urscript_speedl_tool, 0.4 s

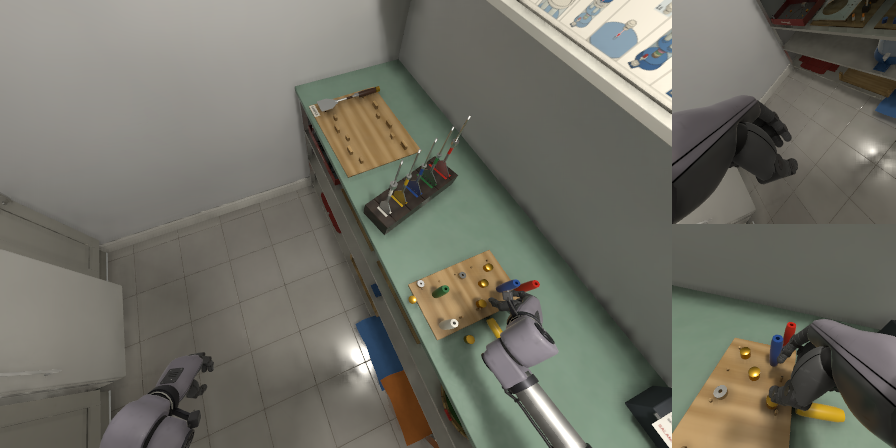R 465 747 131, -12 91 40, 97 3 22, 21, tips 15 22 124, 23 72 126, 5 43 74, -11 40 66, -27 37 59. L -339 779 -64, 3 98 -21, 7 -21 -98, 26, tips 15 -26 124, 22 -68 126, 5 -68 126, -11 -40 66, -27 -38 59. Base. Camera 851, 0 90 44, 100 0 0

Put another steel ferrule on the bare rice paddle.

speedl(in_tool([-0.150, 0.159, 0.031, 0.03, 0.03, 0.08]), a=5) # right
rq_move(199) # right
set_thumb([0.000, 0.000, 0.000]) # right
set_index([0.000, 0.000, 0.000]) # right
set_middle([0.000, 0.000, 0.000]) # right
set_ring([0.000, 0.000, 0.000]) # right
set_little([0.000, 0.000, 0.000]) # right
speedl(in_tool([0.000, 0.000, 0.000, 0.00, 0.00, 0.00]), a=5) # left
rq_move(184) # left
set_thumb([0.000, 0.000, 0.000]) # left
set_index([0.000, 0.000, 0.000]) # left
set_middle([0.000, 0.000, 0.000]) # left
set_ring([0.000, 0.000, 0.000]) # left
set_little([0.000, 0.000, 0.000]) # left
set_base([0.000, 0.000, 0.000])
